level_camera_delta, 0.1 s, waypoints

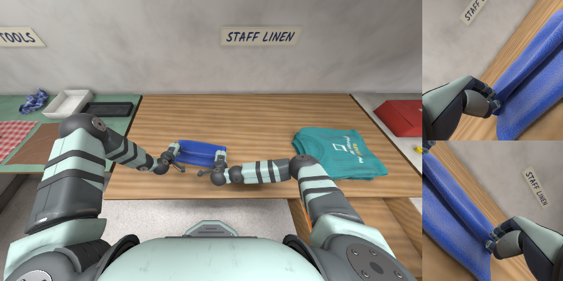R 41 683 358, 5 94 34, 15 -34 93, 1, tips 13 38 101, 15 52 105, 3 50 105, -11 46 103. L -174 683 401, 5 94 34, -15 35 -93, 1, tips 14 -35 103, 16 -50 105, 3 -48 104, -11 -43 102. Base. Head 0 55. Camera 1517, 0 82 57, 100 0 0

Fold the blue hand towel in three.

R500500498496500501499t502516492i502484494m500494497r500500500 L500502498495500501499t501485493i501513495m500505498r500500500 B500500500 E500499
